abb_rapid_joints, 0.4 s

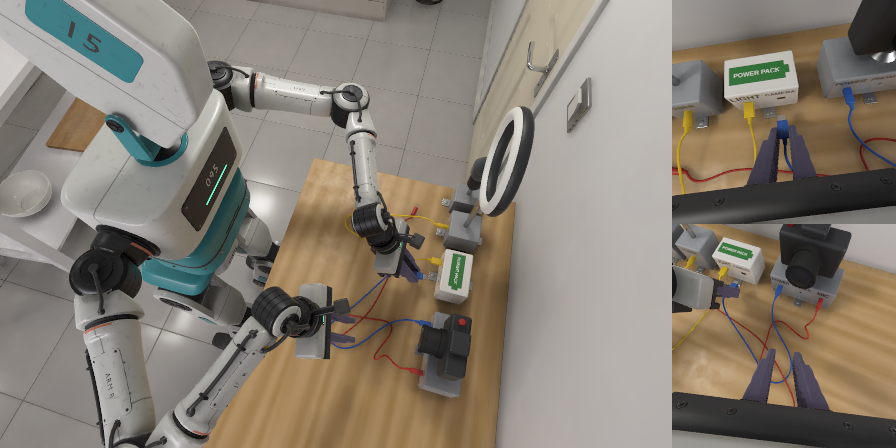R joints 81 56 -70 123 75 -83 54, 475 -178 1006, 40 19 -90, 24 -97 -9, 28. L joints 82 14 -91 85 55 -78 74, 595 20 908, 49 -1 -87, -1 -100 1, 16. Torso joints 370. Base. Camera 514 -341 1827, -14 43 -89, 96 27 -2
T_ROB_R: MoveAbsJ [80.9,55.9,-70.5,123.4,74.8,-83.0,53.5], vmax, fine, tool0;
T_ROB_R: g_MoveTo 27.8;
T_ROB_L: MoveAbsJ [82.2,14.5,-90.6,85.2,54.5,-77.5,74.5], vmax, fine, tool0;
T_ROB_L: g_MoveTo 15.9;
Set_torso [370.0];
Set_base [0.0,0.0,0.0];

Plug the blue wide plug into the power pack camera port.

T_ROB_R: MoveAbsJ [80.6,57.3,-72.0,127.4,69.6,-84.1,53.3], vmax, fine, tool0;
T_ROB_L: MoveAbsJ [81.6,13.0,-90.6,80.6,53.9,-75.8,72.1], vmax, fine, tool0;
T_ROB_L: g_MoveTo 0.0;
Set_base [-0.2,0.0,0.0];
